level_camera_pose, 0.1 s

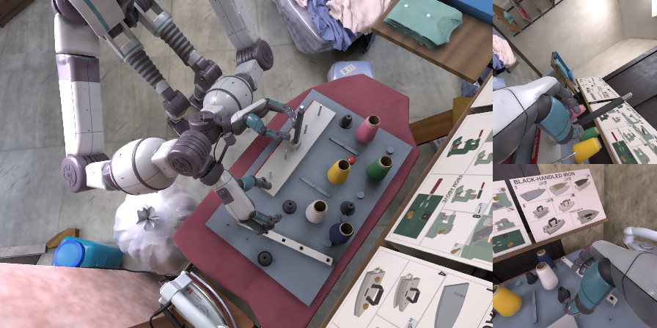R -2 827 191, 65 75 12, 18 1 -98, 68, tips 22 13 153, 33 99 155, 9 103 154. L 58 821 403, 84 -3 -54, -54 0 -84, 26, tips 21 -34 153, 33 -80 155, 9 -81 154. Base. Camera 1736, -7 94 34, 100 8 0
R500707298565575512518501402068t500500500i500500500m500500500 L515705351584497446446500416026t500500500i500500500m500500500 B500500500

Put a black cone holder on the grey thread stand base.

R503710298564576509515500401051t500509500i500489500m500489500 L516705358577502436436504423039t500506500i500493500m500493500
